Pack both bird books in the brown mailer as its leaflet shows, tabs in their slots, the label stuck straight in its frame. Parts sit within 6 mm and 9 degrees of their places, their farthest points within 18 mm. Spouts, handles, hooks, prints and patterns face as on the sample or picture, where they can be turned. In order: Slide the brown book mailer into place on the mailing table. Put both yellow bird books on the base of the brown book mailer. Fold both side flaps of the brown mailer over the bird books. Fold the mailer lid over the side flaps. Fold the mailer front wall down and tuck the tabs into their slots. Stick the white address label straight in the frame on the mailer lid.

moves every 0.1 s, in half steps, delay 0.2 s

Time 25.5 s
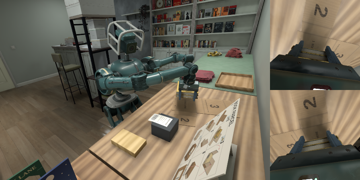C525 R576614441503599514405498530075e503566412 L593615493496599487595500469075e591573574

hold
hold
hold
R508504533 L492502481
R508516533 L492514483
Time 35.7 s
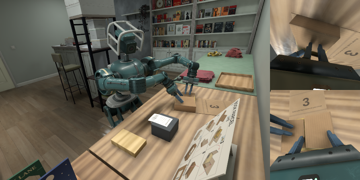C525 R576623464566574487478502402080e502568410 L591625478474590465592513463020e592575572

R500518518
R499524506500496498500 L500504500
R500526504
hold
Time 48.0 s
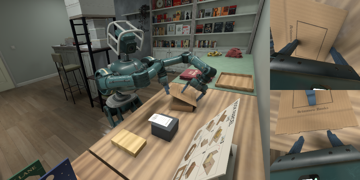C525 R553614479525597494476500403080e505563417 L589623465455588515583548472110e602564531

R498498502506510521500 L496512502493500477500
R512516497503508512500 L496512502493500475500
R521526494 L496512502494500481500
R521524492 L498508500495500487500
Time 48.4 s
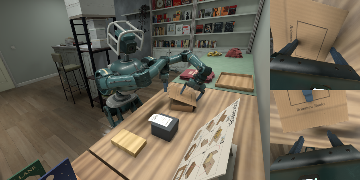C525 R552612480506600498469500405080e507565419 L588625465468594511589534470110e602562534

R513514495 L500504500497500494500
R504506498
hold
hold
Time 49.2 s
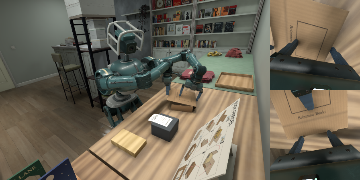C525 R555619479507600498468500405080e508568420 L588626466475596509591526468110e602561535

R517536496495502487500 L502498498502500504500
R521532492496500485500 L500496498503500508500
R527526489495500487500 L498496500503500508500
R532518488495500487500 L496498502501502506500
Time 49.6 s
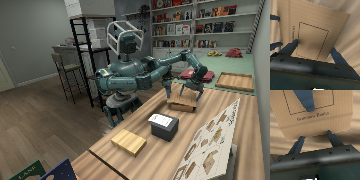C525 R558625479516599495467500406080e508570419 L588626465472595510590530469110e602562534

R531516490495500489500
R529516489497500490500 L492502501500500500500
R523522491 L490504501497500494500
R517528492 L488508503495502489500
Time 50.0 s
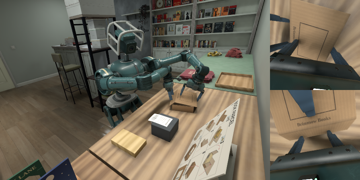C525 R562628477522597492467499406080e508570420 L589625465472595510590530469110e602562534

R513530493498498496500 L488510503495500489500
R511524493 L490512503497500490500
R509520495 L490514503497500492500
R509516495 L490514503499500494500
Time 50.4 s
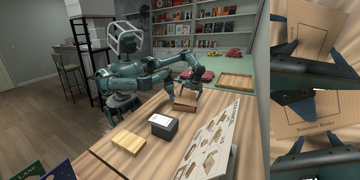C525 R564633477523597491467499406080e509572420 L588627466481598506592520467110e602561536

R511510495 L489514505
R513504495 L487512505500500500500
R513500495 L485510506
R515500494 L485510506
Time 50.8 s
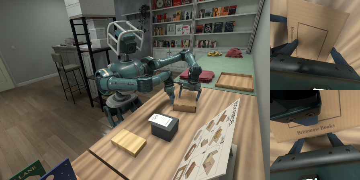C525 R564635477523597491467499406080e509574420 L587628466487599504593514467110e602561537

hold
L485510506
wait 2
R509496495 L489504505
R504494496 L496500502
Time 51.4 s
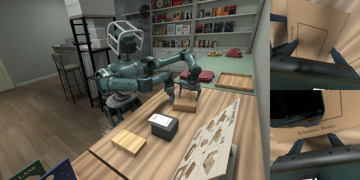C525 R564636477522597492467499406080e509574420 L587628466487599504593514467110e602561537

R500492500 L500496498
R496494502 L504492496
R496496502 L506492497
hold
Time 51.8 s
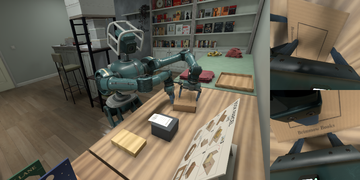C525 R564635477524597491467499406080e509573420 L588627465485599505593516467110e602561537

hold
hold
R492488503500500500460 L500488500500500500460
R483476504500502498460 L504476500500500500460
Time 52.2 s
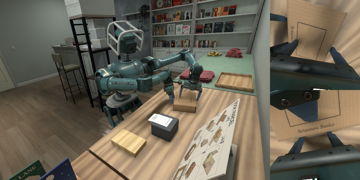C525 R564635477524597491467499405080e508573420 L588627465485599505593516467110e602561537

R473460491499516494460 L514468502496502502460
R465448472495534489461 L528466505490504503460
R463442451494552483500e479464473 L543472511482504502460
R465448434492566479500 L551480512477506503460
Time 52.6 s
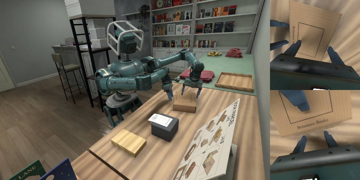C525 R558627475527595487456500410052e506568417 L591620466484599502592516465082e601560540

R466460426493572473500 L555486512477506505460
R465474423492574469500 L559488513475506505467
R465484423494572465500 L559486515475506503500
R466490424494568461500e470464476 L557486515475506503500
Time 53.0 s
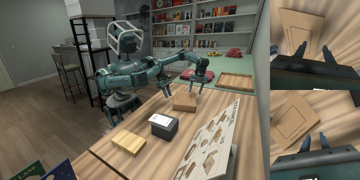C525 R551618460533588467419508442031e500561411 L603617468480597486590512459046e600564550

R466494426497564457500e470462480 L555486512476506501500
R466496426497564453500e471454489 L557486513476506501500
R466500426498560449500e474456497 L557484513476506501500
R468504428498556449500e478460499 L555484512476506501500
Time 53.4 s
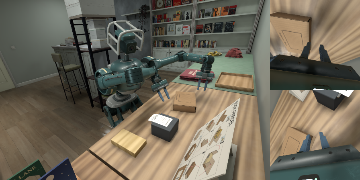C525 R543616444538576448408535485031e494553406 L615614471477592469588506453031e599568557

R472504444501544460500e486480500 L543488511482504502500
R480502461499532470500e492484501 L531492508488502501500
R490502481500518484500e498490504 L516496504494500499500
R497502494
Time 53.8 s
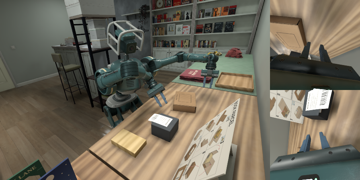C525 R537617432539564434422561513031e490547406 L624611473475587458587501450031e598570559

hold
hold
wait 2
B497496503
B493489509
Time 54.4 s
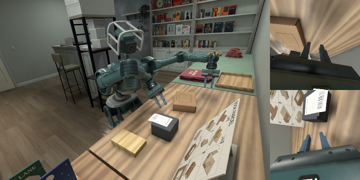C525 R537617431539563433424563515031e490547407 L625611473475587457587500450031e598570560

B488482516
B484475521
B481470525
B479467528
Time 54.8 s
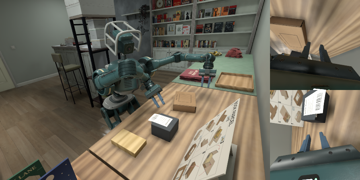C525 R532617433541563435423563512031e486547406 L618611478477587456589500454031e588570563

B478466530
B479467528
R500500500 B480469527
B483473523
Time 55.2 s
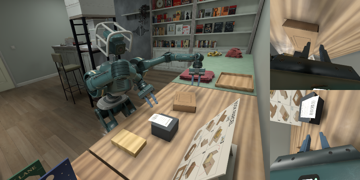C525 R521617435547563438422563506031e478547405 L603611487481587454592500462031e565570570

L502500500 B486479518
B491486512
B496494506
hold
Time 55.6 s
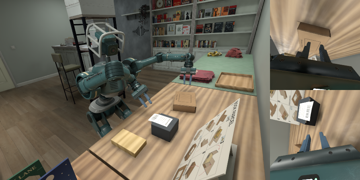C525 R513617436550563441422563501031e472547403 L593610493484587453594500467031e550570573

hold
hold
hold
R497498490501506490500e495486506
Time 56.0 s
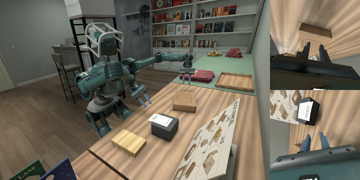C525 R513617436550563441422563501031e472547403 L593611493484587453594500467031e550570573

R496494479504512480500e489474507
R493492471505518474500e490482501
R492492467505520472500e491492495
R492494467505520470500e492488499
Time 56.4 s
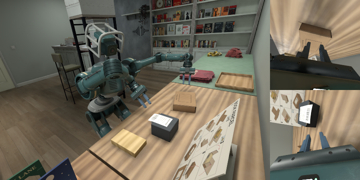C525 R512616432553559439430571508031e470543404 L593611493484587453594500467031e550570573

R494492467505520470500e491478507
R496492465505520470500e494486503
R498496462503518470500
R505506456499516470500
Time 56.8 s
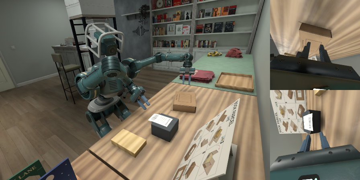C525 R511615425555550433449584520031e469540404 L592611493484587453594500467031e550570573

R516514451495512471500
R526522453491506475500
R531522457488502481500
R528518467491500487500
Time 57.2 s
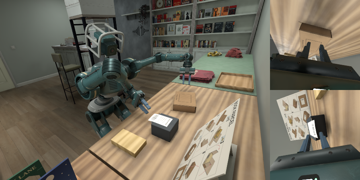C525 R514617415558536427470593522031e471545403 L593611493484587453594500467031e550570573

R523510474495500491500
R516506480496500496500
R514504483498500498500
R509500489498500498500
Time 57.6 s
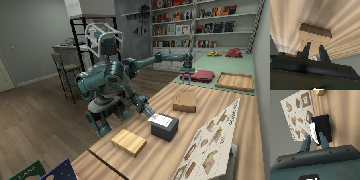C525 R519620409560528425476596517031e472548403 L592611493484587453594500467031e550570573

R502500496
hold
hold
R500500500500500500469
hold
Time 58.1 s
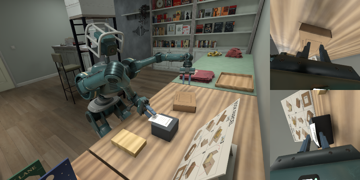C525 R520620408560527425477596516031e472548402 L593611493484587453594500467031e550570573

hold
hold
hold
hold
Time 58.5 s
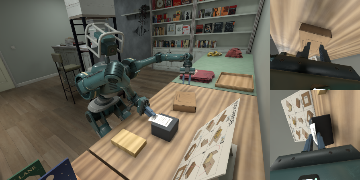C525 R520620408560527425477596516006e472548402 L593611493484587453594500467031e550570573

hold
hold
R500494498502500502500 L498500496
R504484498504500504500 L499500494500502500500
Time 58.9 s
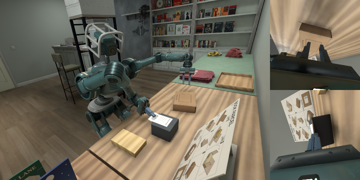C525 R520620408560527425478596517000e472548402 L592611493484587453594500467031e550570573

R509466495503500506500 L499500494
R511454491505500509500
R513440491509500511500 L500500500
R511424493509500511500e441440485
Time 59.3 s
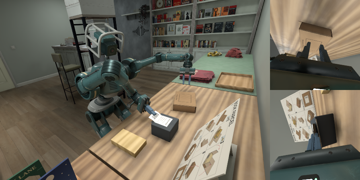C525 R522615407559533426473594520000e467543400 L593611492483587453594500466031e550570573

R513426493509500513500
R515432494509498513500
R522448503507492509500
R530464516506484505500
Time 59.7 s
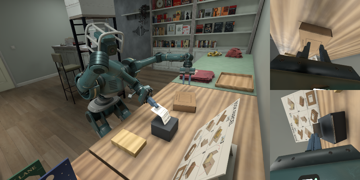C525 R524600405556543429464590526000e455532397 L592611492483587453594500466031e550570573

R544480537504472502500
R554492555502460498500
R566500570500448496500e508508499
R575500581500442496500e510512497
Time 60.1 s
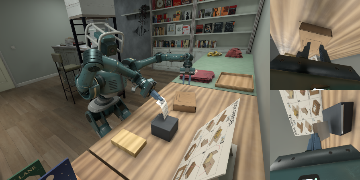C525 R533595412567546442458588520000e453531396 L592611492483587453594500466031e550570573

R578502590500438496500e515520494
R576504591500438496500e519528490
R574506591502436496500e521532488
R574508593502436496500e527538491
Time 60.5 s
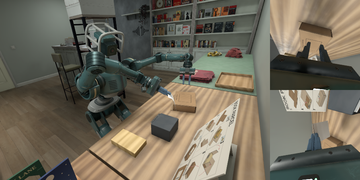C525 R549595430587544476455589502000e456535395 L592611492483587453594500466031e550570573

R572508591503436494500e532542498
R572510595503436494500e540552501
R568510592500436496500e546558505
R566508592500436496500e552548524
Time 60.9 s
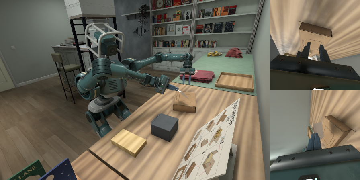C525 R565596449590541518462591483000e463543395 L592611492483587453594500466031e550570573

R564504590502436496500
R563502586503440494500
R554500577503446494500
R541502561500456496500
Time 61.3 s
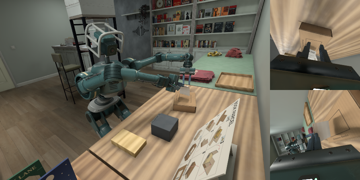C525 R579597467574538556475592470000e475549405 L592611492483587453594500466031e550570573

R529506542502466496500
R517514524504478496500
R504526498509488495500
R496532481513494495500
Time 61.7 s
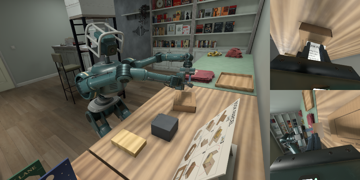C525 R585599477558535573486593466000e484557418 L592611492483587453594500466031e550570573

R492532469513500495500
R488528466508500497500
R486526466506500499500
R488524464
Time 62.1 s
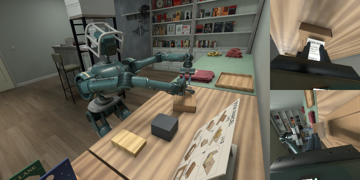C525 R584606471557527577490596473000e483565411 L592611492483587453594500466031e550570573

R488520468502500498500
R489518471
R493514477
R494512481
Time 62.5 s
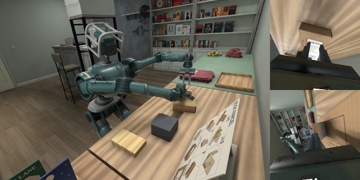C525 R581610465558525578491597476000e481569405 L592611492483587453594500466031e550570573

hold
hold
R500500500
hold
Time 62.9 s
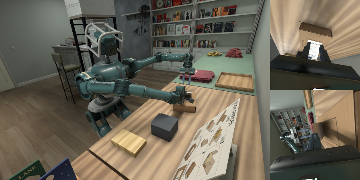C525 R580611462558525578491596475000e480570403 L592611492483587453594500466031e550570573

L498500498
R498506498502498500500 L497506492504500498500
R495514493502496500500 L494510481510500497500
R495522491502494500500 L491514473515500496500
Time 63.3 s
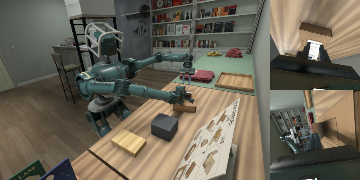C525 R580612462557525578491597476000e480570403 L592611492484587454594500466031e551570572

R495522491 L489516471515498494500
R495524493500496500500 L489516471515498494500
R495522491 L491516471517498496500
R497522492498498502500 L491518471517500496500
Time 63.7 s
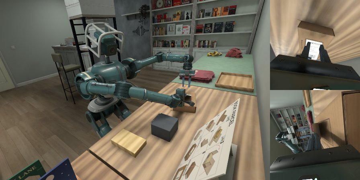C525 R579617460554524580492597476000e480574403 L590614486488592464594500467031e553568567

R497522494 L489522471517500494500
R496518496 L487526470517500494500
R498514496 L489528471517500494500
R498510496 L495528477515500496500
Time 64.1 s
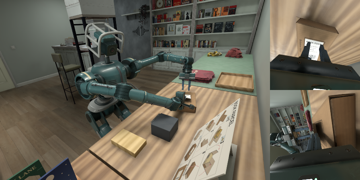C525 R578621459554525581491597475000e480576403 L587619479491597475594500467031e556565559

R500508498 L496526485510500497500
L499524494506500497500
L498522498
L500514500
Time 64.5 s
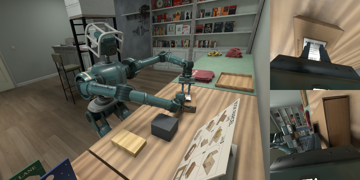C525 R578623458553525581491597475000e481577403 L586624476494598484594500467031e558565553

R500500500 L500508500
hold
hold
R500498498500500500514 L500506500
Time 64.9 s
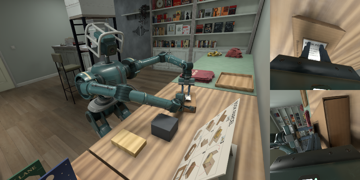C525 R578623459554525581491597475000e481577403 L586625476495599484594499467031e558565553

R498496496 L500502500
R495496487 L500488498
R493494473 L497474492
R486488450496500502500 L490472467504500498500e504476468
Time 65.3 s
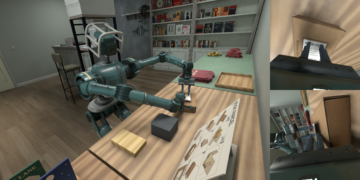C525 R577622458553525581491597475014e480577402 L586625476495599484594500467031e558565553

R477476435492500503500 L482488446508500499500
R473464420490500503500 L483512452
R472454414487500505500 L491532475
R471450416487500505500 L499528494
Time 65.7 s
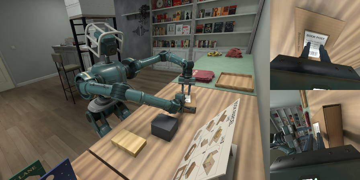C525 R573617445553530579490595471014e475570396 L583622467495599488594500467031e559562544

R474450425487500505500 L500510498
R479464437489500505500 L498488498
R485474452490500503500 L497474492500500498500
R491486473 L488472464502500498500
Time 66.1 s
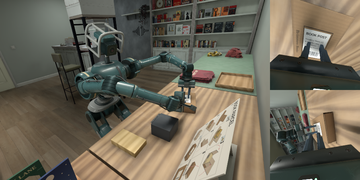C525 R567608429552539576486592462014e468559391 L583625466495599488594500467031e560563544

L479488439506500499500
L484516448506500499500
L493532475
L499526494
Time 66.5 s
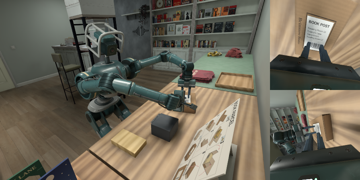C525 R566606425552541575486591460014e467557391 L580623457497600491594500467031e560561534

hold
L500486500
L501462506e495482506
L507436523496500502500e491474527
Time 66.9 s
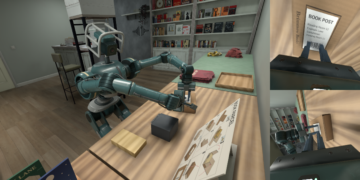C525 R566606425552541575486591460014e467557391 L579625456497600491594500467031e560562533

L513422542492500503500e488474551
L519424561490500503500
L524434573492500503500
L525452577492500503500
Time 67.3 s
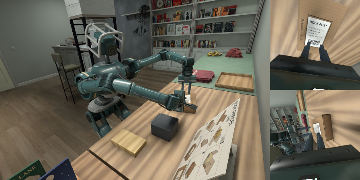C525 R566606425552541575486591460014e467557391 L582610464496599486594499467031e558557543

L524466573492500503500
L515482546
hold
L500500500
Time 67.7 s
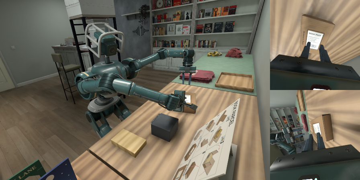C525 R566606426552541575486591460014e467557391 L587602478494598480595499467031e556558555

hold
hold
hold
hold
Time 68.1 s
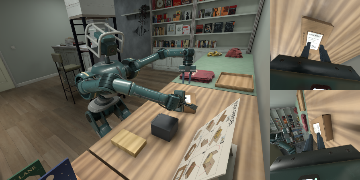C525 R566606425552541575486591460014e467557391 L587602478494598481594500467031e556558555

hold
hold
hold
hold
